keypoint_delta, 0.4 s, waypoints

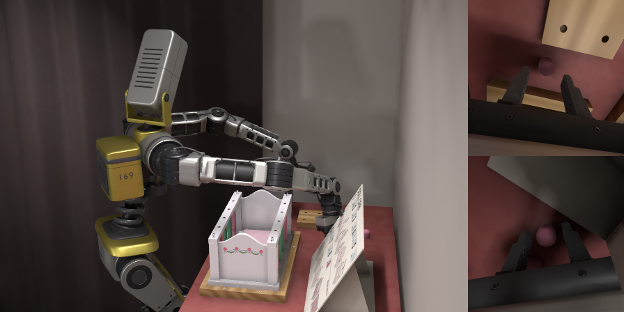R 307 932 1751, 13 97 -20, -84 0 -54, 46. L 174 894 2055, 0 100 0, -21 0 -98, 46. Base. Camera 951, -1 32 95, 100 3 0

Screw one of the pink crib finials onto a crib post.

R500500499466500480534500523 L500500500500500500500500500 B500500500
